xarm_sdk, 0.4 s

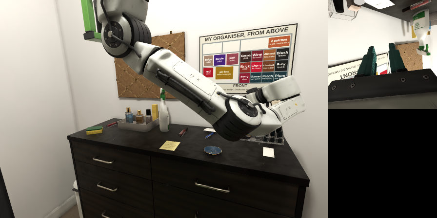R 780 -291 189, 57 70 -44, -79 61 -5, 29. Base. Camera -86 -313 361, 88 43 -22, 43 -90 -5
arm.set_servo_cartesian([780.3, -290.7, 189.2, -173.3, 64.0, -121.8])
arm.set_gripper_position(261)
base.move(0.0, 0.0, 0.0)

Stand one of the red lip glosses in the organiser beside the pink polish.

arm.set_servo_cartesian([782.5, -209.4, 183.9, -174.1, 45.7, -86.8])
base.move(-0.1, -0.3, 0.0)
